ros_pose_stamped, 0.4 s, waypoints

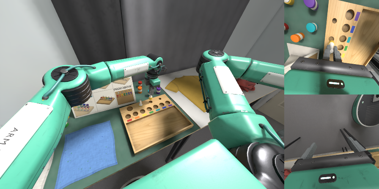R 80 -684 141, 0 0 -100, 0 100 0, 110. L 551 -279 125, 1 0 -100, -100 0 -1, 12. Base. Camera 132 -38 531, 69 -29 -66, -39 -92 0
right_pose: {position: {x: 0.0798, y: -0.6842, z: 0.1412}, orientation: {x: 0.000, y: -1.000, z: -0.001, w: 0.001}}
right_gripper: {position: 0.1100}
left_pose: {position: {x: 0.5513, y: -0.2790, z: 0.1247}, orientation: {x: -0.708, y: 0.706, z: -0.003, w: 0.002}}
left_gripper: {position: 0.0118}
base: {forward: 0.0000, left: 0.0000, turn_left: 0.000}

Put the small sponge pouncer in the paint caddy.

right_pose: {position: {x: 0.0803, y: -0.6832, z: 0.1419}, orientation: {x: 0.000, y: -1.000, z: -0.001, w: 0.001}}
left_pose: {position: {x: 0.5533, y: -0.2810, z: 0.0959}, orientation: {x: -0.709, y: 0.706, z: -0.006, w: 0.001}}
left_gripper: {position: 0.0110}
base: {forward: -0.0001, left: 0.0001, turn_left: -0.001}
